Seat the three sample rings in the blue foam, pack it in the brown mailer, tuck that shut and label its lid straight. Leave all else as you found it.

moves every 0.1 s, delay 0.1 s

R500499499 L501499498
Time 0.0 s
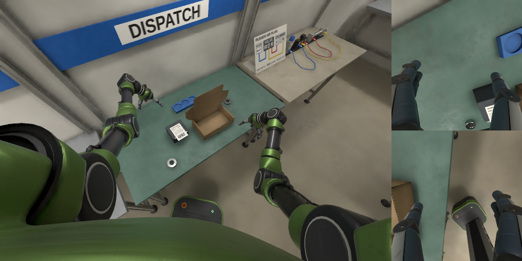C560 R586708364500600502573501432126t500425646i512574647m488574647e568648269 L420697407499600506599500511126t500575645i512426647m488426647e425626319

B501499501
B504495504
B508489509
B513483514
L503498500 B517478518
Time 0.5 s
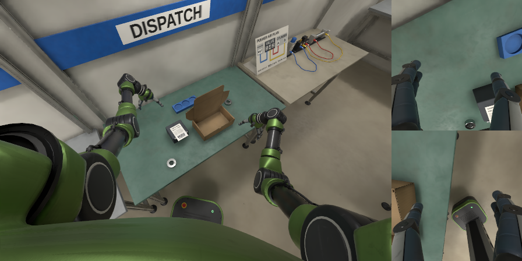C560 R586707364500600502573501432126t500425646i512574647m488574647e570648270 L421697408500600506599500511126t500575645i512426647m488426647e427625320

B521473522
B525468526
B529463530
B532460533
B535456536
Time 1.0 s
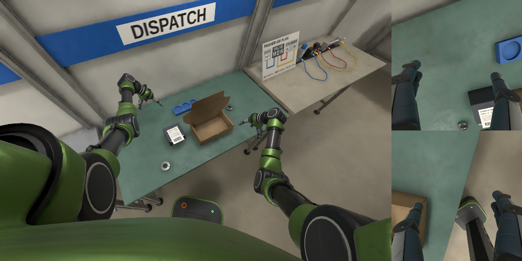C560 R586707364500600502573501432126t500425646i512574647m488574647e569648270 L420697408499600506599500511126t500575645i512426647m488426647e426625320

R501500499 B538453539
B541449543
B543447545
B545444546
B546443547
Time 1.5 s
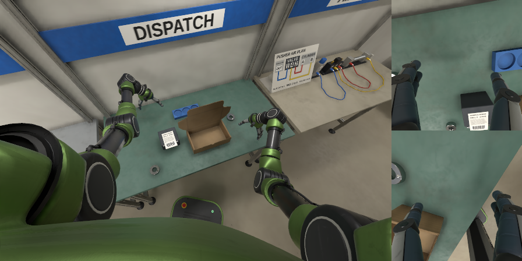C560 R586708364500600502573501432126t500425646i512574647m488574647e568648270 L420697408499600506599500511126t500575645i512426647m488426647e425625320

B547442549
B548442550
B548441549
B548441549
B547442548
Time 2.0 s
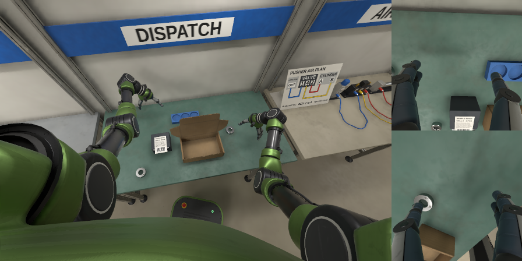C560 R585708364500600502573501432126t500425646i512574647m488574647e565648266 L420697408499600506599500511126t500575645i512426647m488426647e423625319

B546444547
B544446546
B542448544
B540450541
B537453538
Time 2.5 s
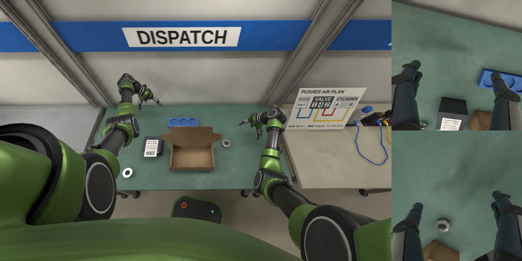C560 R585708364500600502573501432126t500425646i512574647m488574647e565648267 L420697407499600506599500511126t500575645i512426647m488426647e423625319

B534457536
B530462532
B527466529
B523470525
B520475521
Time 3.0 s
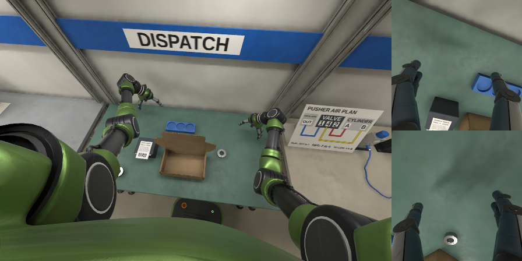C560 R585708364500600502573501432126t500425646i512574647m488574647e567648269 L420697407499600506599500511126t500575645i512426647m488426647e425626319

B515480516
B511486511
B506491507
hold
hold
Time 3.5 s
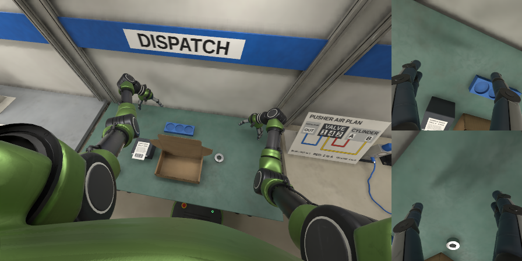C560 R585708363500600502573501432126t500425646i512574647m488574647e567648268 L419697407499600506599500511126t500575645i512426647m488426647e424626318

hold
hold
hold
hold
hold
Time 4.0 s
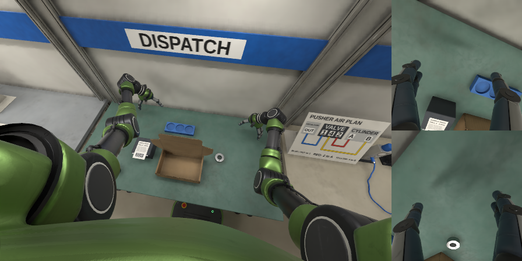C560 R585708364500600502573501432126t500425646i512574647m488574647e568648269 L420697407499600506599500511126t500575645i512426647m488426647e425625319

hold
hold
hold
hold
hold
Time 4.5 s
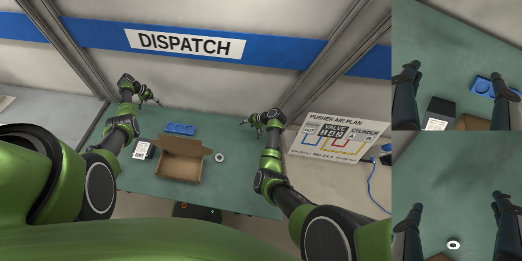C560 R586708364500600502573501432126t500425646i512574647m488574647e568648269 L420697407499600506599500511126t500575645i512426647m488426647e425626319

R499500497501498500500t500501500i500499500m500499500
R488500489504490499500
R475501478509481498500t500504500i500496500m500496500
R460501466514470496500t500505500i500496500m500496500
R451502458517462496500t500508500i500492500m500492500
R446503454519458495500t500507501i500498500m500498500
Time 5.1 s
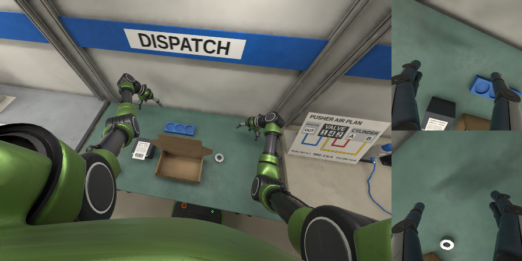C560 R575708355502599515589505456119t500431646i512568647m488568647e562654256 L420697407499600506599500511126t500575645i512426647m488426647e425626319

R444503454519456495500t500512503i500491502m500491502
R444504454519456495500t500505499i500495499m500495499
R444504454519455496500t500508498i500490499m500490499
R445504454519455496500t500506498i500492499m500492499
R446503455519456496500t500502500i500499500m500499500
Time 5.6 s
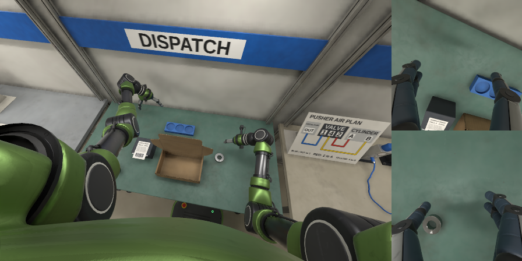C560 R554709340493592538599503512098t500442646i512558647m488558647e554658234 L420697407499600506599500511126t500575645i512426647m488426647e426625320

R452503459517461496500t500513501i500490501m500490501
R460502466514467497500t500503500i500497500m500497500
R474502478509478498500t500502499i500497499m500497499
R487501488t500505500i500496500m500496500
Rt500518499i500487500m500487500
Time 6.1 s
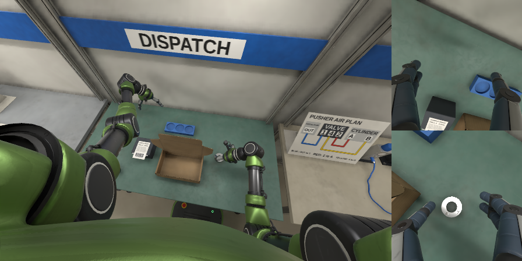C560 R536710326477584549583490556086t500449646i512551647m488551647e552658223 L420697408499600506599500511126t500575645i512426647m488426647e426625320

Rt500499500i500499500m500499500
R501499499500500501500
hold
hold
Ri500502500m500502500
